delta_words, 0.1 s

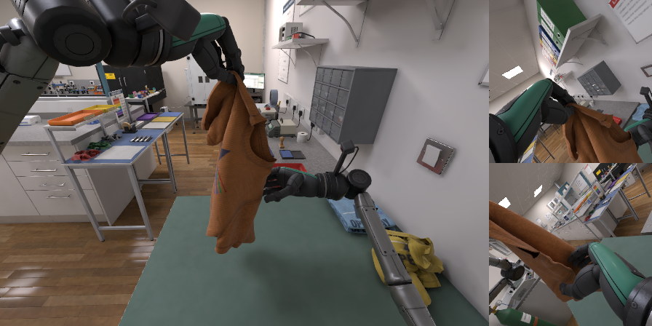R 38 267 373, -85 11 -52, -52 1 85, 48, tips 15 16 124, 21 78 125, 4 78 125, -12 79 122, -28 81 109. L -20 31 365, 39 71 59, -39 71 -59, 0, tips 15 -49 121, 21 -59 127, 4 -54 125, -13 -48 122, -27 -50 109. Base. Head 0 26. Camera 1449, 0 47 89, 100 0 0

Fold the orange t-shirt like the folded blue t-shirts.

R near 1 close 1t500500500i500500500m500500500r500499500l500500500 L right 0t504481489i498523491m501507496r500500500l500499500 B500500500 E500501
